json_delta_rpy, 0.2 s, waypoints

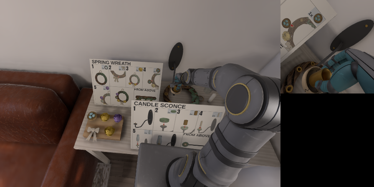R 496 19 193, 0 0 -100, 99 11 0, 23, tips 13 20 105, 18 55 106, 3 56 105. Base. Camera 12 167 777, 57 7 -82, 12 -99 0

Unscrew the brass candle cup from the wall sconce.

{"arm": {"position": {"x": -0.3, "y": 0.7, "z": -0.7}, "rotation": {"roll": 0.4, "pitch": 0.0, "yaw": 15.6}, "grip": 0.10, "thumb": {"thumb_x": 0.5, "thumb_y": 15.7, "thumb_z": -4.0}, "index": {"index_x": -0.5, "index_y": -12.0, "index_z": -3.8}, "middle": {"middle_x": 0.4, "middle_y": -4.7, "middle_z": -1.5}}, "base": {"forward": 0.1, "left": -0.1, "turn_left": 0.0}}
